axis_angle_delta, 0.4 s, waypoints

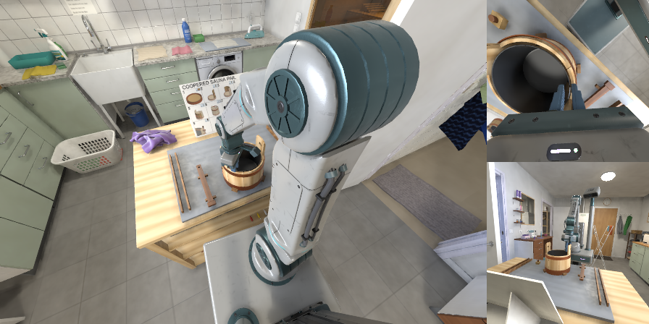R 389 35 1021, 6 -4 -100, -78 63 -7, 14. Base. Head -18 51. Camera -4 126 1548, 60 -20 -78, -31 -95 0

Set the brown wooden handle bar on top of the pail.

position: -0.1 0.2 1.5; rotation: -0.13 -0.04 -0.99 0.5; gripper: 5.4
base: 0.0 0.0 0.0
